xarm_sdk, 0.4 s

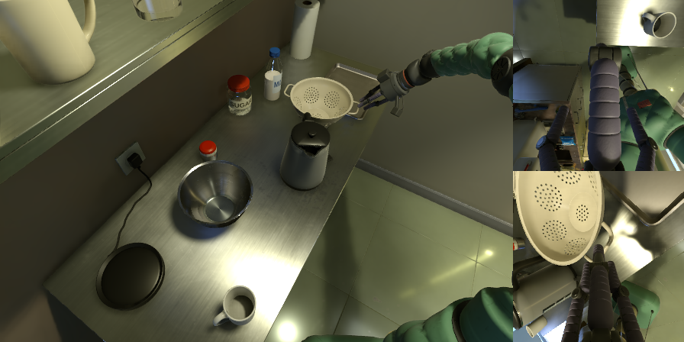R 113 -867 148, 54 -21 -82, -69 -66 -29, 24. L 568 36 395, 0 0 -100, 0 -100 0, 102. Camera 476 -74 822, 2 -58 -82, -100 -4 1
right.set_servo_cartesian([113.3, -867.2, 148.0, -160.5, -30.0, -56.4])
right.set_gripper_position(202)
left.set_servo_cartesian([568.0, 35.8, 394.5, -179.9, 0.1, 0.0])
left.set_gripper_position(850)

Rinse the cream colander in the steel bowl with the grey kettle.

right.set_servo_cartesian([131.4, -875.4, 120.6, -160.5, -29.9, -55.9])
left.set_servo_cartesian([568.1, 35.5, 394.5, -179.9, 0.1, 0.0])
